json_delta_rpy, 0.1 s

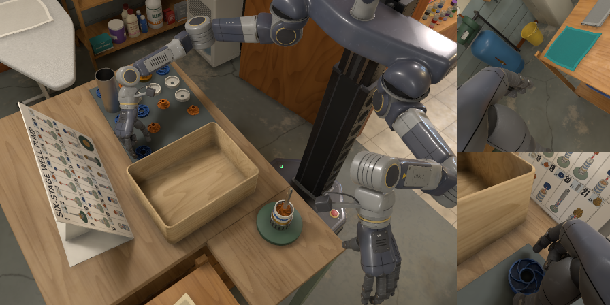R 624 -310 47, -15 40 -90, 94 35 0, 42, tips 15 8 124, 15 86 126, 7 43 74, -10 40 66, -22 39 59. L 556 437 331, -1 0 -100, -50 -87 0, 96, tips 15 12 123, 21 -106 124, 4 -106 125, -13 -107 122, -28 -104 102. Base. Camera 965 438 1126, -42 -41 -81, -74 67 5

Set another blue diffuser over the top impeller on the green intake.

{"right": {"position": {"x": -0.4, "y": 0.4, "z": -5.5}}}
